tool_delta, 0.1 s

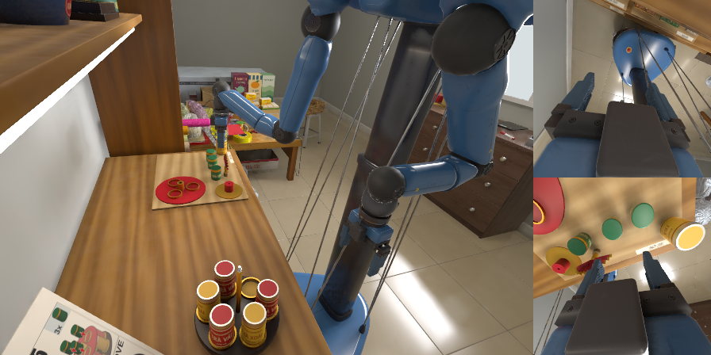R -163 506 1098, -1 100 -1, -9 1 100, 71. L 278 514 477, 0 100 0, -45 0 89, 94. Base. Camera 645, 4 53 85, 100 -8 0

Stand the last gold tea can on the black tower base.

R503556502499500513500 L500500500 B500500500
